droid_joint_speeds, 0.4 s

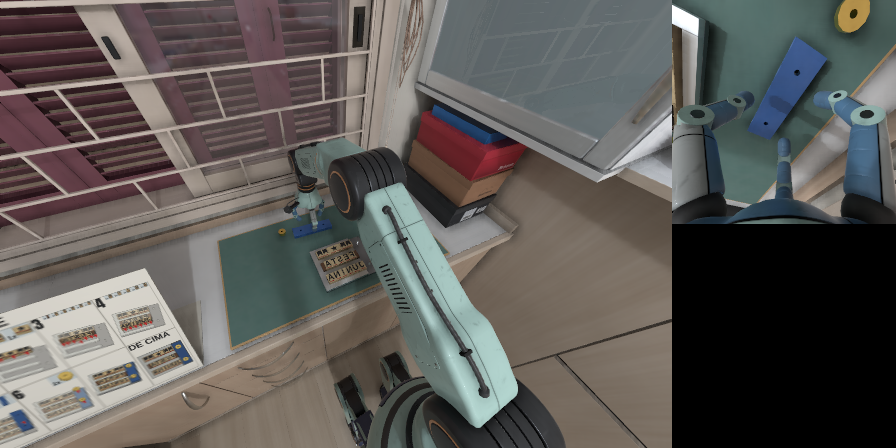R joints -3 47 62 -1 62 7, 609 38 60, -3 0 -100, 100 -7 -3, 75, tips 0 -46 147, 40 23 147, -39 23 146. Torso joints 188. Base. Camera 50 179 685, 60 -26 -75, -40 -92 0

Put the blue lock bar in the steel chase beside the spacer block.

[0.00, 0.02, -0.03, 0.00, 0.01, 0.00, 0.47, 0.000, 0.000, 0.000, 0.000, 0.000, 0.000, 0.000, 0.000, 0.000, 0.000, 0.000, 0.000, 0.000]
